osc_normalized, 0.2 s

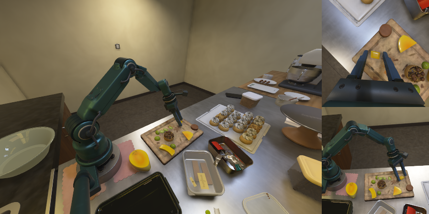R 415 -9 30, 30 -33 -90, -74 -67 0, 45. Camera 52 -327 427, 49 68 -54, 81 -58 0

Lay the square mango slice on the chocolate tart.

[0.000, 0.000, 0.000, 0.000, 0.000, 0.000, 0.35]
